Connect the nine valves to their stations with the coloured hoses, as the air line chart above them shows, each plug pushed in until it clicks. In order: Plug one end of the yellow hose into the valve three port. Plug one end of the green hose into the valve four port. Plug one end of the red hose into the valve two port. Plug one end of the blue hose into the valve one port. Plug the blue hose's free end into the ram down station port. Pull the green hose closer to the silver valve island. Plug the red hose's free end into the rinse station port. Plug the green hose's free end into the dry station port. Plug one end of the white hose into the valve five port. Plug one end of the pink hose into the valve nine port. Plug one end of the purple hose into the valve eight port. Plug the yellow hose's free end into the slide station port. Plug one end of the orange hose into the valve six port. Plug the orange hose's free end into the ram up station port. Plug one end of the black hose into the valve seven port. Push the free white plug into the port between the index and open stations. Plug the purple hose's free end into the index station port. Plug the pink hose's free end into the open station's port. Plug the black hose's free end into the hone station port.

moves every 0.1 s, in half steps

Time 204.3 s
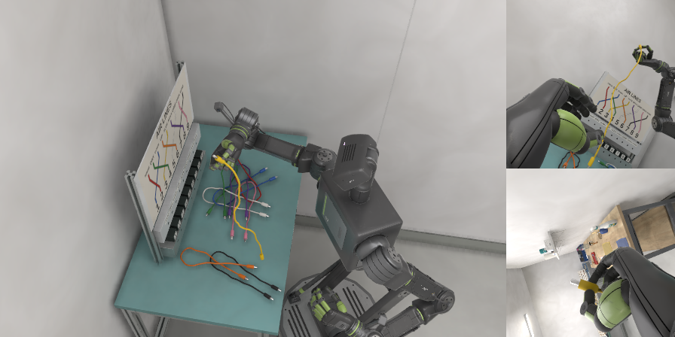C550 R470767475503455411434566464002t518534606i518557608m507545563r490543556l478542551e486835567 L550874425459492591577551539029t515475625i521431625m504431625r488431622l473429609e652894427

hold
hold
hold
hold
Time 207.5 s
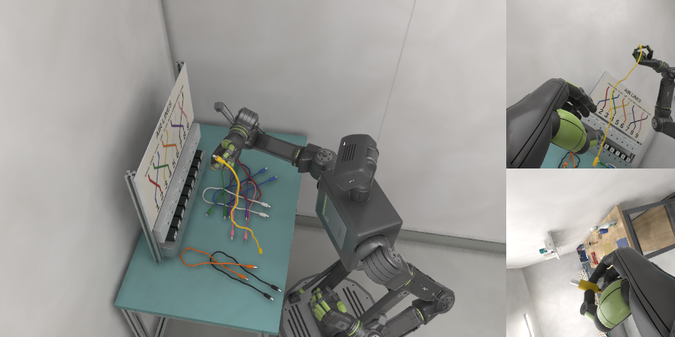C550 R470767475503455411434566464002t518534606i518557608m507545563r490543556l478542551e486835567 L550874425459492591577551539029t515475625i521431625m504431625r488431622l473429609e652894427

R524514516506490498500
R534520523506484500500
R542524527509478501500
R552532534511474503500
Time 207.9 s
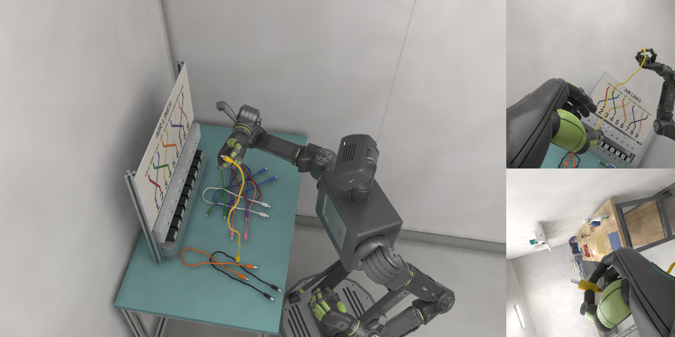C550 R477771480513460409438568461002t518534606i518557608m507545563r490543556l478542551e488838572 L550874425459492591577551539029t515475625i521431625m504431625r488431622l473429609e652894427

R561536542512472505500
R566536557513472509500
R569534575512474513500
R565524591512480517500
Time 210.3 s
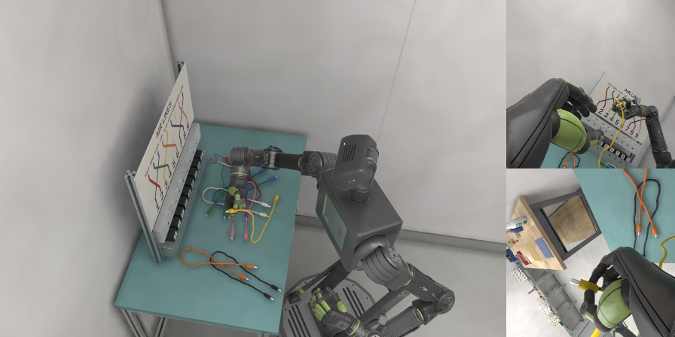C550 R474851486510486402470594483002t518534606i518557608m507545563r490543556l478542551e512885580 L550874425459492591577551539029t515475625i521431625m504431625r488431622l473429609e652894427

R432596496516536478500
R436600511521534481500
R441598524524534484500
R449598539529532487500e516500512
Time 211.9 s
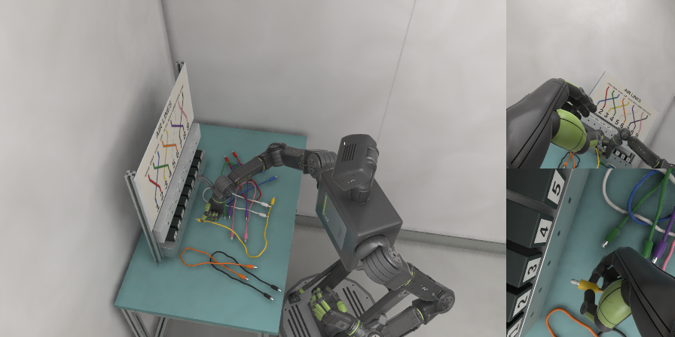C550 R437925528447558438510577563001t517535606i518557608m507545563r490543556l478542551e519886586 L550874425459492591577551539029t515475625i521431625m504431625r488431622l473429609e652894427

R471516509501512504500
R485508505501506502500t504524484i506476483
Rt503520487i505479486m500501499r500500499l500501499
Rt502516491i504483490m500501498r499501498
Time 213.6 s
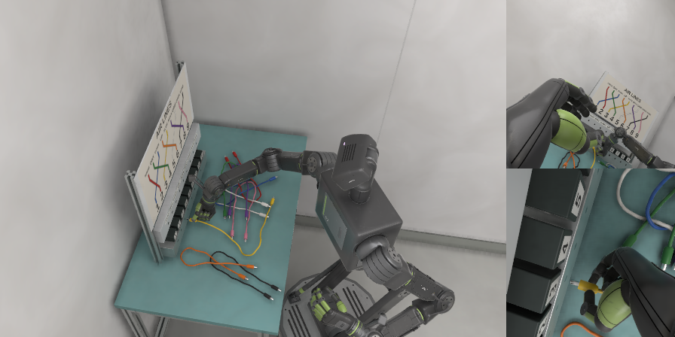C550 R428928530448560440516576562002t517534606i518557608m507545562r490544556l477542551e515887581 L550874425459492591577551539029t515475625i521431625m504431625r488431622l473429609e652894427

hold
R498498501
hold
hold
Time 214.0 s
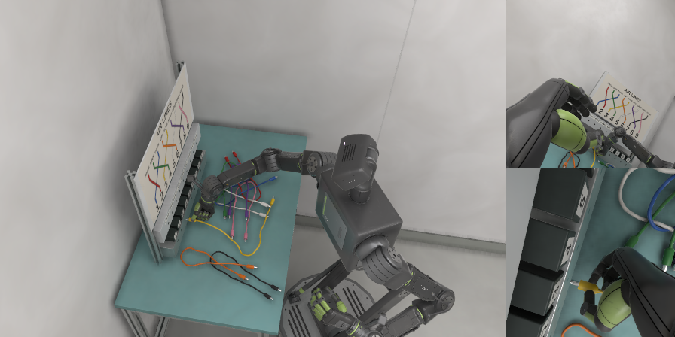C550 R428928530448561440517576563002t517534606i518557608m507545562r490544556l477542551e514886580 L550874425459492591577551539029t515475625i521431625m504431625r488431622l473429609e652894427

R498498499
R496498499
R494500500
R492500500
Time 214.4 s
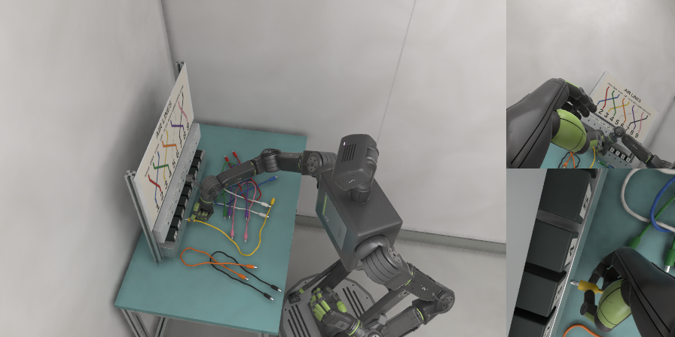C550 R427928531448561440517576563002t517534606i518557608m507545562r490544556l477542551e513886580 L550874425459492591577551539029t515475625i521431625m504431625r488431622l473429609e652894427

R492498500
R494498500
hold
Rt502514492i503485491r500499500l501500500
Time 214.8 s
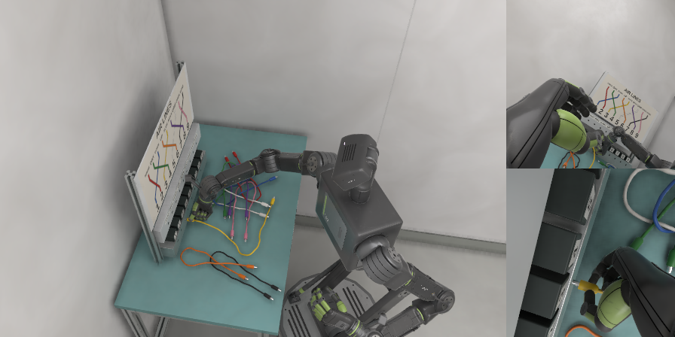C550 R426928531448561440517576563002t517534606i518557608m507545562r490544556l477542551e512886579 L550874425459492591577551539029t515475625i521431625m504431625r488431622l473429609e652894427

Rt503517491i504483489
Rt503520489i504481487
Rt504523485i505478483
R494498500501500504500t504525483i506476481
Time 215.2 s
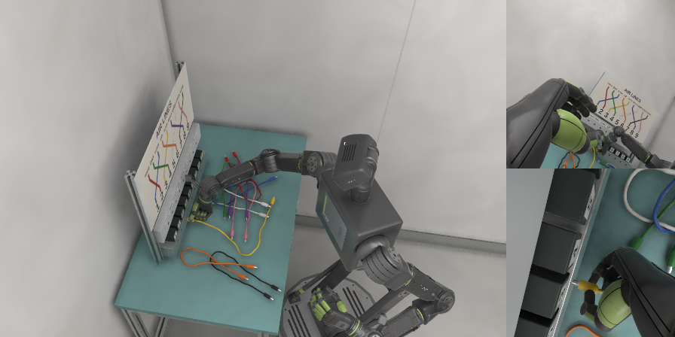C550 R426928531448561440517576563002t517534606i518557608m507545562r490543556l478542551e512886579 L550874425459492591577551539029t515475625i521431625m504431625r488431622l473429609e652894427

R490498501500502506500t504526482i506475480
R488498502494502508500
R484496503486502508500
R484494503481502508500
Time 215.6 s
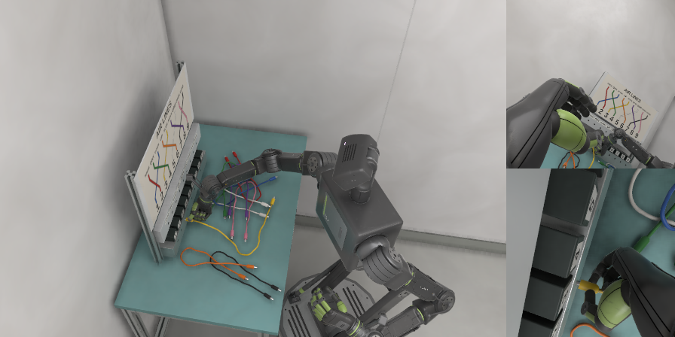C550 R424928531444554437514581557001t517535606i518558608m507545562r490543556l478542551e514887580 L551874425459492591577551539029t515475625i521431625m504431625r488431622l473429609e652894427

R484492503481502506500
R484488503495500504500
R482486503510500499500
R482488501524500497500
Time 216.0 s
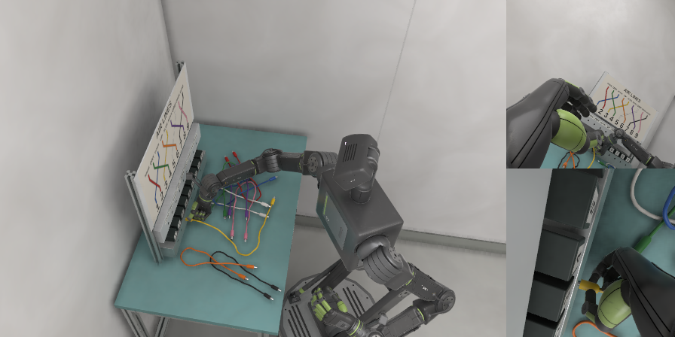C550 R424928531445555437514581557001t516536606i518558608m507545562r490543556l478542551e514887580 L551874425459492591577551539029t515475625i521431625m504431625r488431622l473429609e652894427

R482492501532500494500
R479496500536500493500
R480498502536500495500
R484496501530500495500
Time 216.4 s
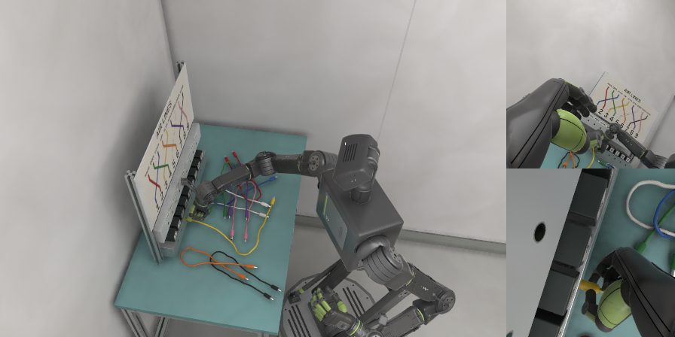C550 R423928531448571453518563576001t516535606i518558608m507545562r490543556l478542551e507885575 L551874425459492591577551539029t515475625i521431625m504431625r488431622l473429609e652894427

R484490501520500496500
R482486501501500502500
R480484504483500507500
R480486504471500509500
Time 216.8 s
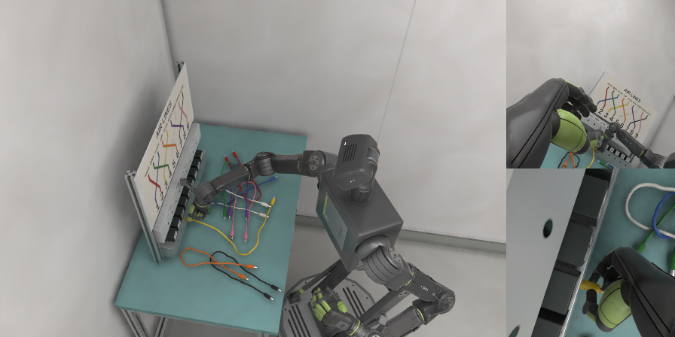C550 R422928531448570451518565573001t515536606i518559609m507545562r490543556l478542551e506885574 L551874425459492591577551539029t515475625i521431625m504431625r488431622l473429609e652894427

R480490504466500511500
R478492505462500514500e527512521
R478492503464500513500
R478488503478500509500
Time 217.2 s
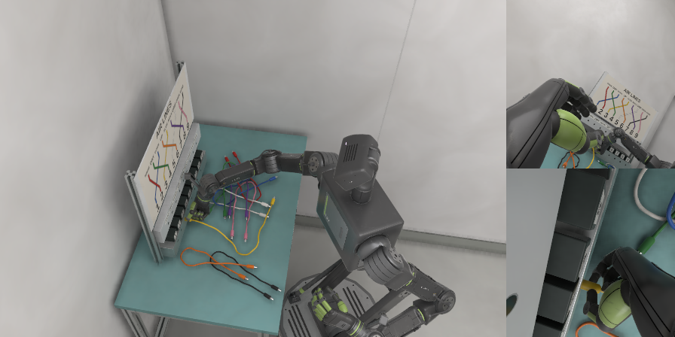C550 R422928531444554437514581556000t514536605i518559608m507545562r490543556l478542551e513887579 L551874425459492591577551539029t515475625i521431625m504431625r488431622l473429609e652894427

R476484503
R476482503505500503500
R476482503515500502500
R484486503517500501500
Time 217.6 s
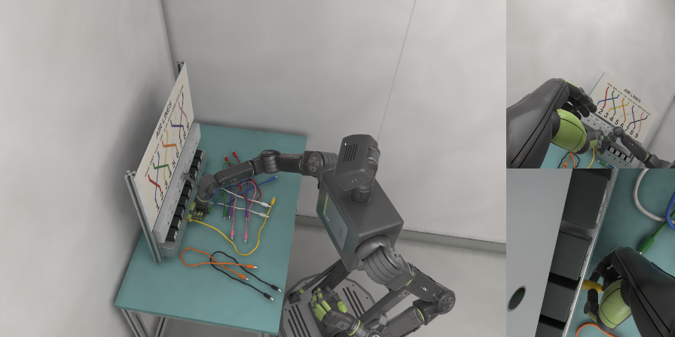C550 R422928531445556439515579559000t514538605i518560609m507545562r490543556l478542551e512887578 L551874425459492591577551539029t515475625i521431625m504431625r488431622l473429609e652894427

R492492500513500502500
R498498501509502503500
R502502501504502505500
R504504501501502504500
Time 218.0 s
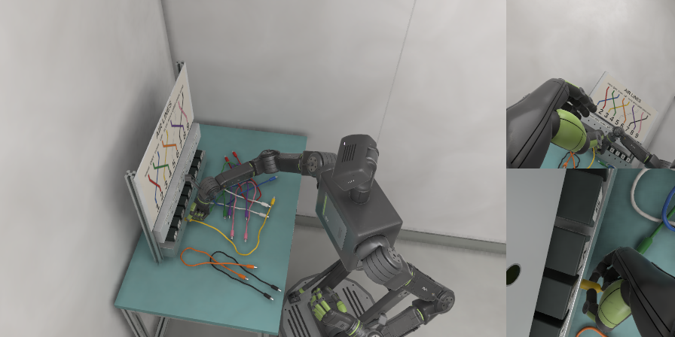C550 R422928531442558442514577562000t516537605i518560609m507545562r490543556l478542551e512887579 L550874425459492591577551539029t515475625i521431625m504431625r488431622l473429609e652894427

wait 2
Rt504519488i505478486
Rt501507496i501492496
Rt500499500i500501500
Rt500497500i500504500
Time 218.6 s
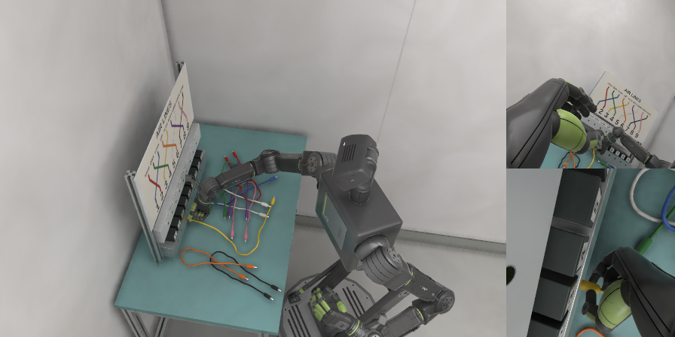C550 R422928531442558442514577563002t515535606i518559609m507545562r490543556l478542551e512887579 L550874425459492591577551539029t515475625i521431625m504431625r488431622l473429609e652894427

Rt500496500i499505499
Rt501490500i499511499m500499505r500498504l500499504
Rt501488500i499508499m500498507r500499504l500499503
R501498498t501493501i499504500m500498508r500498507l501498506
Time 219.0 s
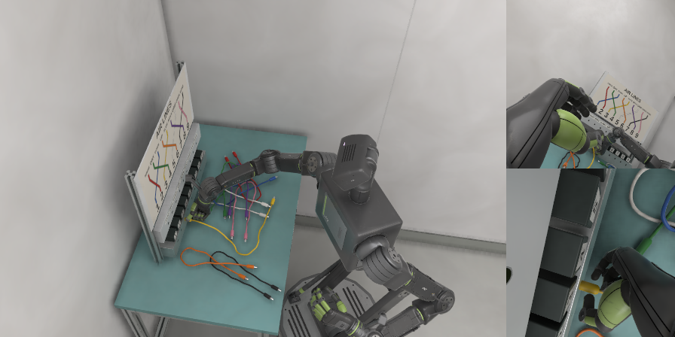C550 R423928531442558442514577563016t516525606i517569608m507544566r490541559l478541553e512887579 L550874425459492591577551539029t515475625i521431625m504431625r488431622l473429609e652894427

Rt501499501m500500506l500500503
Ri500499500m500501505r500500504l500501503
Rr500500502l500500502
Rr500500502
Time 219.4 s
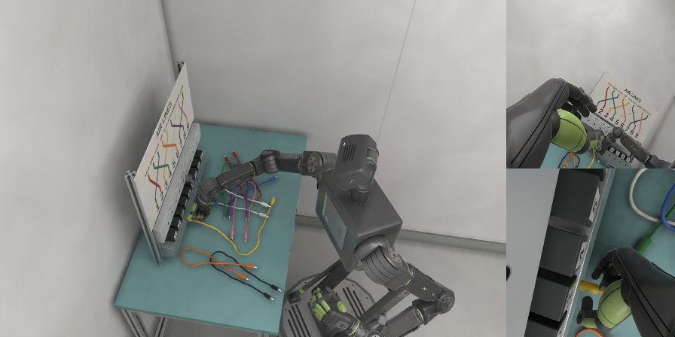C550 R423928531442558442514577563017t517524607i517569608m507544573r490541564l478541557e512887579 L550874425459492591577551539029t515475625i521431625m504431625r488431622l473429609e652894427

R501496502502500499500
R507490508506496498500r500500502l501500501
R515480514508490498500l501500501
R528472517511484496500
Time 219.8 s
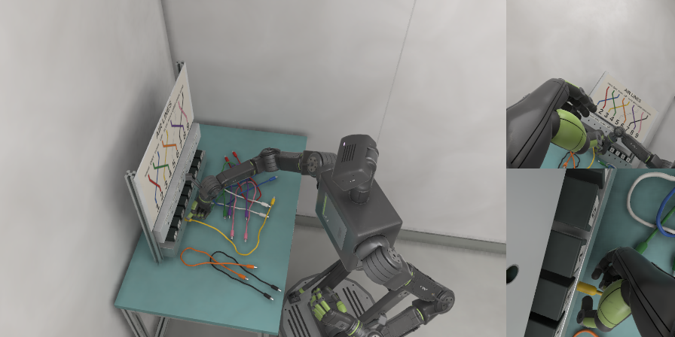C550 R424927533444560443514575565017t517525607i517569608m507544574r490540566l478540558e513885581 L550874425459492591577551539029t515475625i521431625m504431625r488431622l473429609e652894427

R537466518515480495500l500499501
R547460511519472494500
R557456503520466492500
R566452497522460491500
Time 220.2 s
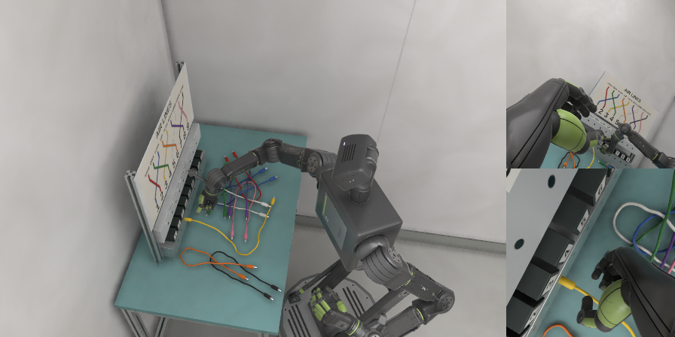C550 R435919536459570442502564576017t517525607i517569608m507544574r490541566l478539560e514878588 L550874425459492591577551539029t515475625i521431625m504431625r488431622l473429609e652894427

R569450487520454492500
R571452472517448495500
R570460456513444496500e501482510
R565470438507442496500
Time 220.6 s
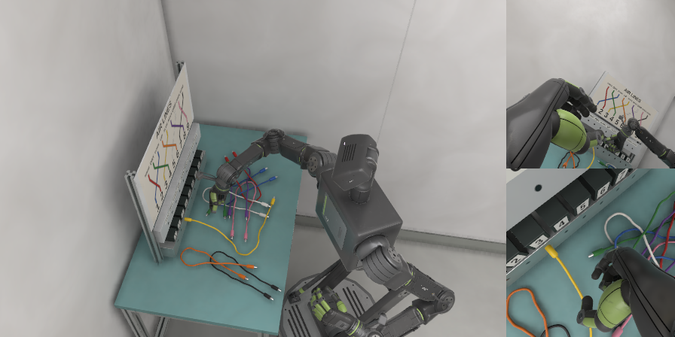C550 R451909531485579441475554580017t517525607i517569608m507544574r490541566l478539560e515871593 L550874425459492591577551539029t515475625i521431625m504431625r488431622l473429609e652894427

R559478428501444498500
R551486422496446501500
R544490420492450502500
R537494424492456502500
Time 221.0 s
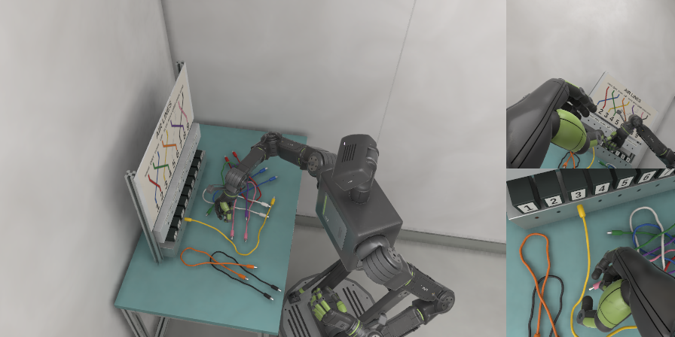C550 R462906516506579439448555566017t517525607i517569608m507544574r490541566l478539560e513873590 L550874425459492591577551539029t515475625i521431625m504431625r488431622l473429609e652894427

R531496432492460502500
R527496444492468502500
R523496451492474502500
R517498461494478502500
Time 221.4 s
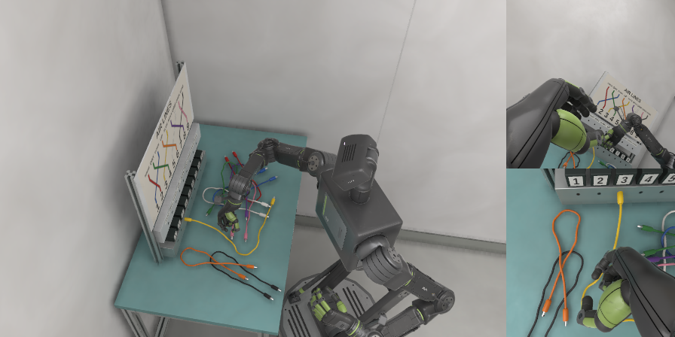C550 R470905501523576439430557544017t517525607i517569608m507544574r490541566l478539560e510876585 L550874425459492591577551539029t515475625i521431625m504431625r488431622l473429609e652894427

R513498473496484501500
R506498486498492501500
hold
hold
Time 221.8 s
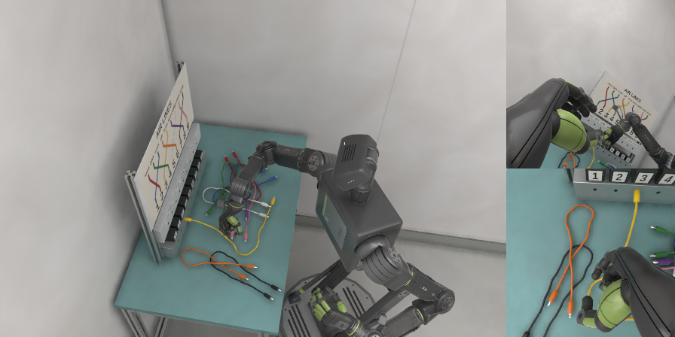C550 R472905497528575440427557537017t517525607i517569608m507544574r490541566l478539560e509878583 L550874425459492591577551539029t515475625i521431625m504431625r488431622l473429609e652894427

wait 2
B500500499
B500498492
B499495480
B498492466
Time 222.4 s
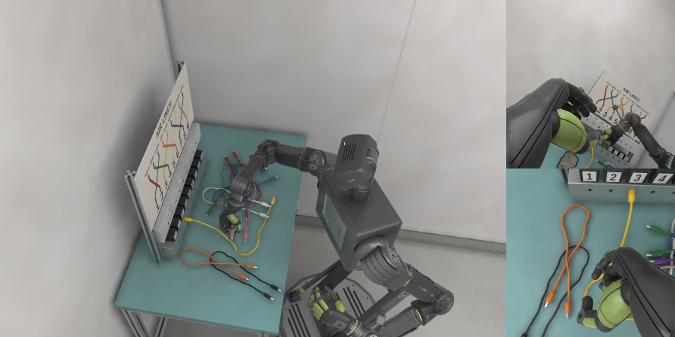C550 R472905501526575439428557540017t517525607i517569608m507544574r490541566l478539560e511878586 L549874426462492592578551537029t515475625i521431625m504431625r488431622l473429609e650894426

B497488452
B497485441
B497484434
B496483430
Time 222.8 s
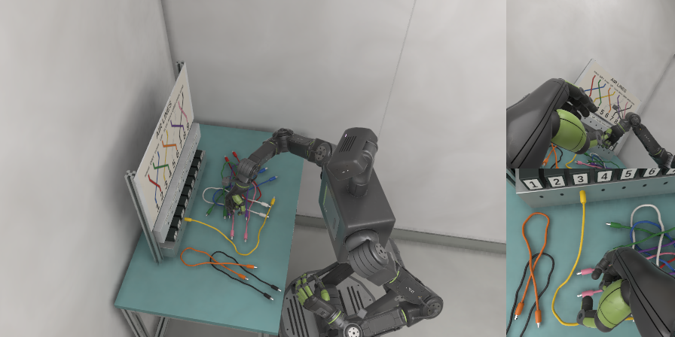C550 R476905526515575435436557551017t517525607i517569608m507544574r490541566l478539560e529878603 L539874440478492597583551523029t515475625i521431625m504431625r488431622l473429609e639894423

R501498497 B496482426
B496483428
B496484433
B496486442
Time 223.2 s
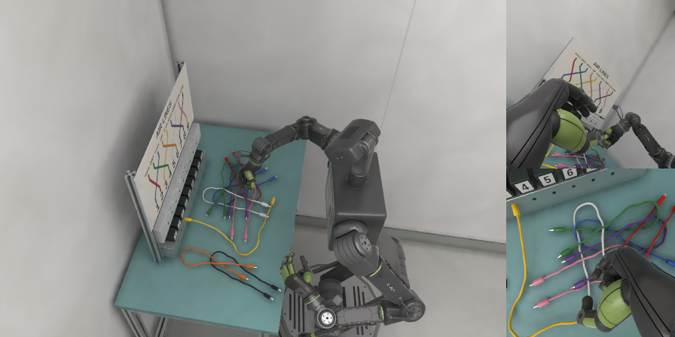C550 R485905553503575434447557562017t517525607i517569608m507544574r490541566l478539560e555878620 L530874457497492600586551507029t515475625i521431625m504431625r488431622l473429609e623894420

B497488452
B498491463
B499495477
hold
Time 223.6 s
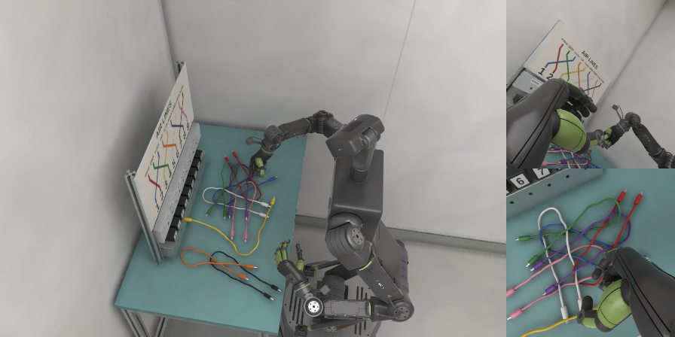C550 R495905571493575434456557569017t517525607i517569608m507544574r490541566l478539560e571878627 L527874469511492599586551495029t515475625i521431625m504431625r488431622l473429609e615894420

hold
hold
hold
hold
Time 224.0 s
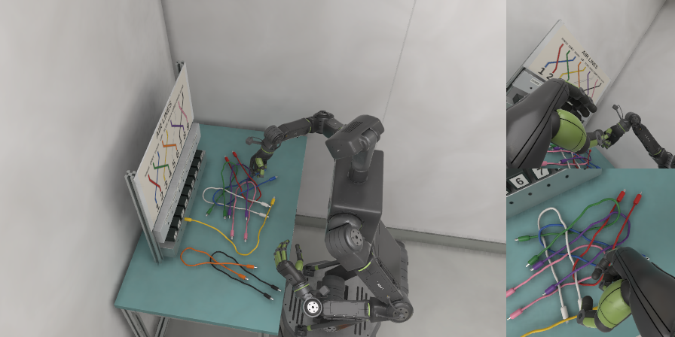C550 R496905571493575434456557569017t517525607i517569608m507544574r490541566l478539560e571878627 L527874469511492599586551494029t515475625i521431625m504431625r488431622l473429609e615894420

E503500
E521500
E552500
E584500
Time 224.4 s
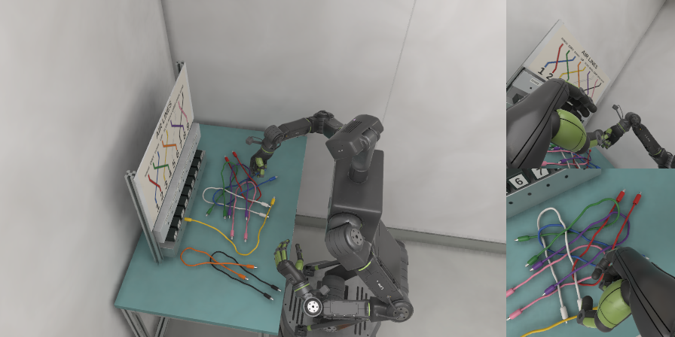C550 R496905572493575434456557569017t517525607i517569608m507544574r490541566l478539560e571878627 L527874469511492599586551494029t515475625i521431625m504431625r488431622l473429609e615894420

E606500
E609500
E592500
E560500
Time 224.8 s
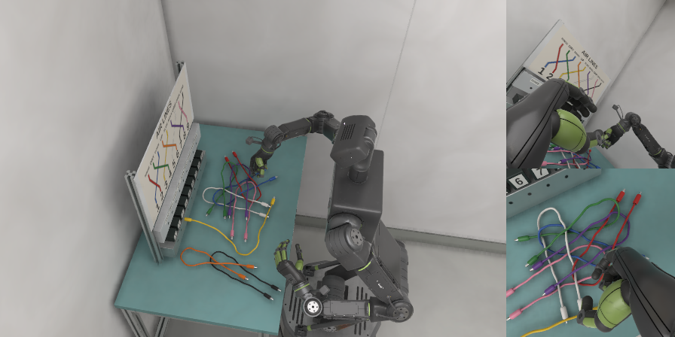C550 R496905572493575434456557569017t517525607i517569608m507544574r490541566l478539560e571878627 L527874469511492599586551494029t515475625i521431625m504431625r488431622l473429609e615894420

hold
hold
hold
hold
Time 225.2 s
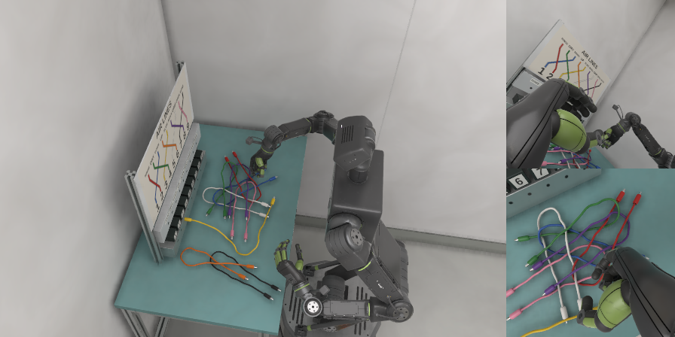C550 R496905572493575434456557569017t517525607i517569608m507544574r490541566l478539560e571878627 L527874469511492599586551494029t515475625i521431625m504431625r488431622l473429609e615894420

hold
hold
R491500494500494502500
R480502490501486504500
R471504485499480506500
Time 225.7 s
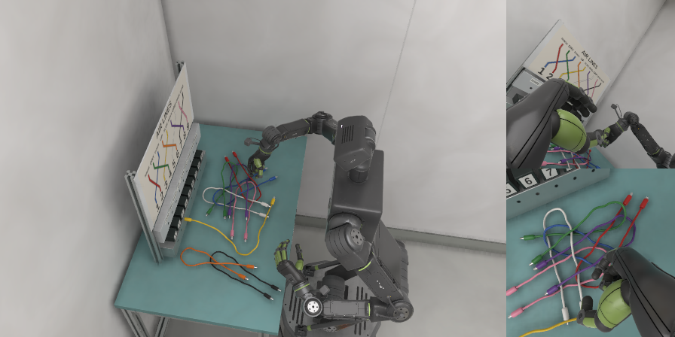C550 R493906570496575434450556566017t517525607i517569608m507544574r490541566l478539560e569878626 L527874469511492599586551494029t515475625i521431625m504431625r488431622l473429609e615894420

R466506482499474506500
R457506480502470508500
R451508477502466512500
R444510474503460514500
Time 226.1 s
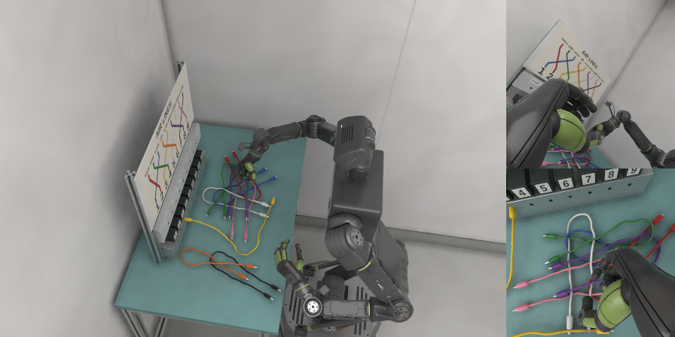C550 R484908566508575435432552552017t517525607i517569608m507544574r490541566l478539560e562880622 L527874469511492599586551494029t515475625i521431625m504431625r488431622l473429609e615894420

R439510471503456516500
R433512468503454518500
R432518467505454517500
R435524468505454515500
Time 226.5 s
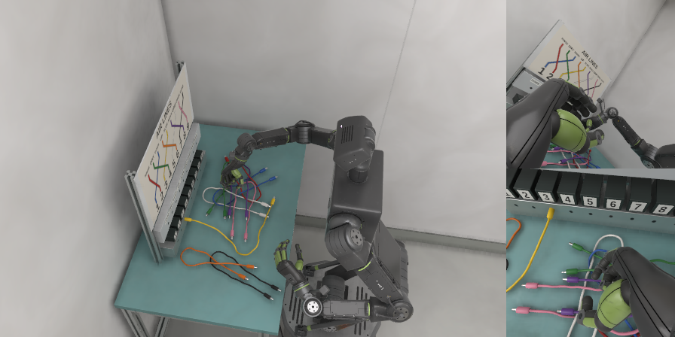C550 R472911560520578441414543529017t517525607i517569608m507544574r490541566l478539560e550881615 L527874469511492599586551495029t515475625i521431625m504431625r488431622l473429609e615894420

R441528471505458513500
R455536476504464509500
R468542484505470505500
R480542490505476503500
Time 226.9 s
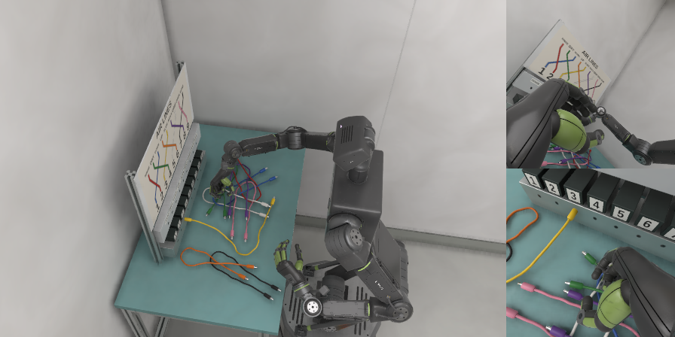C550 R461920555532582452407537502017t517525607i517569608m507544574r490541566l478539560e540881607 L526874469511492599586551495029t515475625i521431625m504431625r488431622l473429609e615894420

R486538493504480501500
R491532496504484499500
R493522497502488500500
R498512498
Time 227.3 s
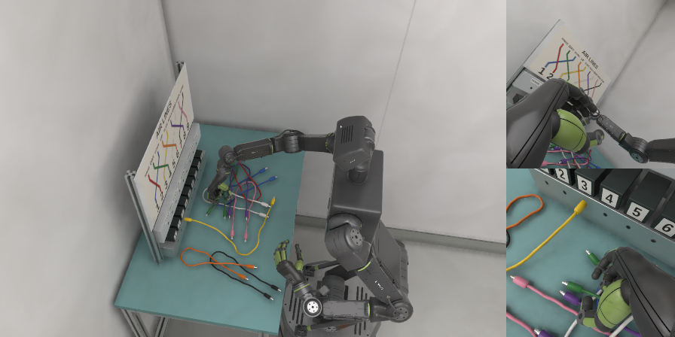C550 R459927554537582457408538492017t517525607i517569608m507544574r490541566l478539560e536882602 L526874469511492599586551495029t515475625i521431625m504431625r488431622l473429609e615894420

R500504500500498500500
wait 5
R502498502
hold
hold
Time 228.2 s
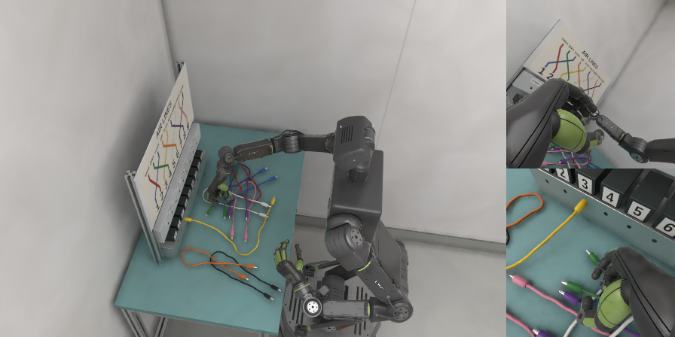C550 R459927554538582458408538492017t517525607i517569608m507544574r490541566l478539560e536882602 L526874469511492599586551495029t515475625i521431625m504431625r488431622l473429609e615894420

hold
R504502497499500515500
R507506495499502527500
R511510494497502535500e555538520
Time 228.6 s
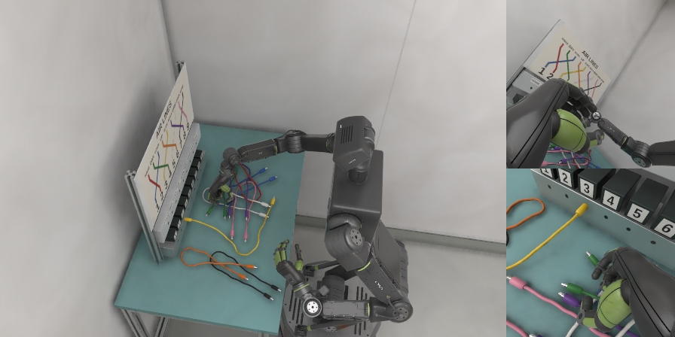C550 R459928554526586457404525492017t517525607i517569608m507544574r490541566l478539560e540884604 L526874469511492599586551495029t515475625i521431625m504431625r488431622l473429609e615894420

R511510492496502542500
R509510492497502537500
R507506493498502529500
R503504495499502516500
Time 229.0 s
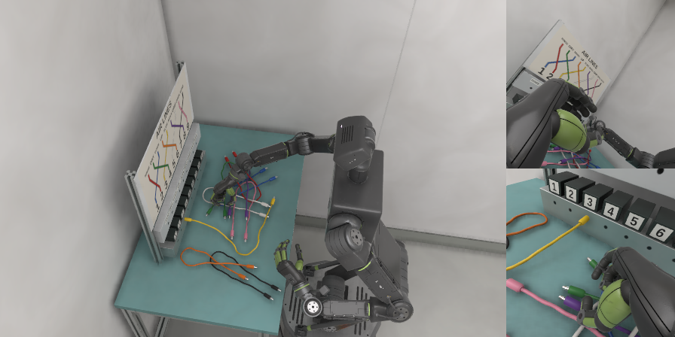C550 R460931552504589455400501493017t517525607i517569608m507544574r490541566l478539560e551891607 L527874469511492599586551494029t515475625i521431625m504431625r488431622l473429609e615894420

hold
hold
hold
R495502495501500506500t498489502i498511502
R487504488504500511500t498489503
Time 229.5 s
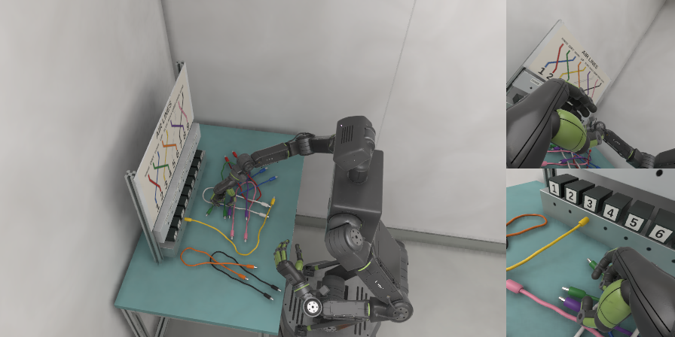C550 R459931551501590456400498493020t517523607i517571608m507544574r490541566l478539560e552892607 L526874469511492599586551494029t515475625i521431625m504431625r488431622l473429609e615894420

R482510483507500517500
R478514482510500518500
R484522489507502513500
R491524494504502507500
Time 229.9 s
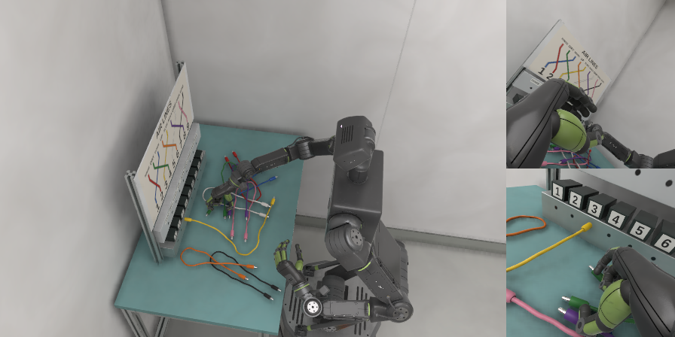C550 R455934548491591461401487493033t515514610i515580610m507544574r490541566l478539560e551895604 L526874469511492599586551495029t515475625i521431625m504431625r488431622l473429609e615894420

R498522498
R502522500
Rt499499500
hold
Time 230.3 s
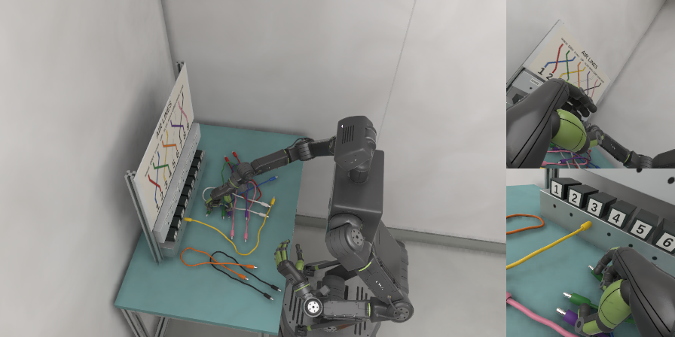C550 R454935548490592461401486493033t517514609i515580610m507544574r490541566l478539560e551895603 L527874469511492599586551494029t515475625i521431625m504431625r488431622l473429609e615894420

Rt498498501
hold
Rt497498502
R506512499
